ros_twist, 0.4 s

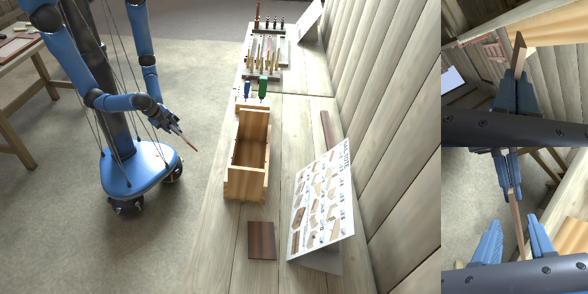R 525 -29 129, 13 48 -87, 22 84 50, 38. L 508 18 60, 97 -26 0, 23 84 50, 7. Base. Camera 1361 -674 993, -46 55 -69, 77 64 -1

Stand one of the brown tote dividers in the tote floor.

right_twist: {linear: {x: 0.000, y: 0.019, z: -0.027}, angular: {x: 0.02, y: 0.01, z: -0.02}}
right_gripper: {position: 0.038}
left_twist: {linear: {x: 0.000, y: 0.000, z: 0.000}, angular: {x: 0.00, y: 0.01, z: 0.00}}
left_gripper: {position: 0.000}
cmd_vel: {linear: {x: 0.000, y: 0.000}, angular: {z: 0.000}}
